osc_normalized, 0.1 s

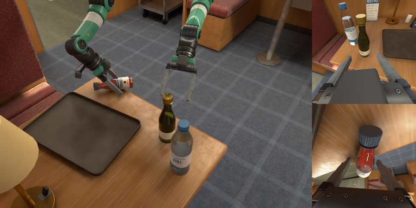R 268 13 18, -40 35 -85, -65 -76 0, 80. L 265 301 117, 79 30 -54, 36 -93 0, 80. Base. Camera 817 662 704, -56 -46 -69, -62 78 -1

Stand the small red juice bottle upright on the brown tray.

[0.001, 0.002, 0.000, 0.000, 0.000, 0.000, 0.01, 0.000, 0.000, 0.000, 0.000, 0.000, 0.000, -1.00, 0.000, 0.000, 0.000]
